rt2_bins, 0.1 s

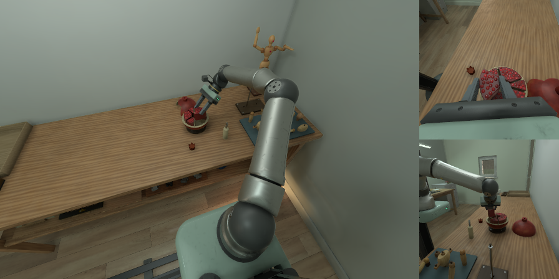R 623 -32 165, -17 70 -70, 97 24 0, 44. Camera 3 126 736, 57 -20 -79, -33 -94 0

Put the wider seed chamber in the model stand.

0 127 128 126 128 128 129 175
